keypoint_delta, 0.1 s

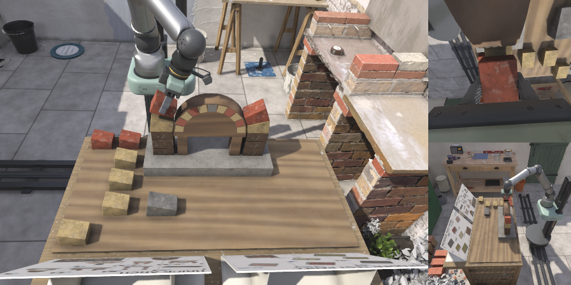R -122 588 763, -39 92 -2, 5 0 -100, 56. Base. Camera 858, 5 70 71, 100 -7 0

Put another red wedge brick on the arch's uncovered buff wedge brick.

R500506500501500490499500510 B500500500
